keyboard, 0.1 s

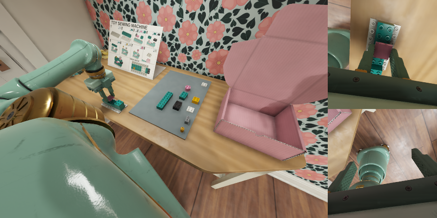R 412 194 -19, 0 100 0, 66 0 -75, 110. L -274 371 407, 1 100 0, 47 0 88, 31. Base. Head 49 49. Camera 424, 0 75 66, 100 0 0

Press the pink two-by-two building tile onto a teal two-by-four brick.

L> f2 s2 x11
